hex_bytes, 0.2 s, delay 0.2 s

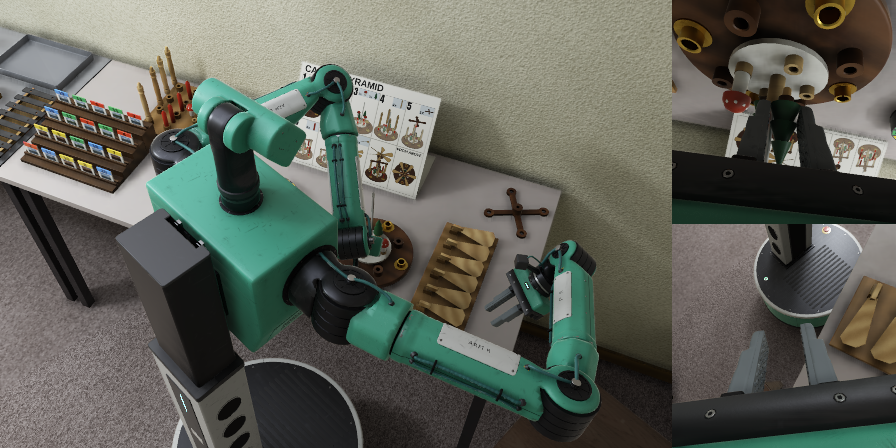R 341 1284 800, -68 72 -15, -21 0 98, 30. L 63 1375 1074, 17 77 62, -96 0 27, 24. Base. Camera 1473, -1 77 64, 100 1 0

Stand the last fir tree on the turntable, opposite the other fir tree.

800800800800800800BA780B807809800800800FFF800800800
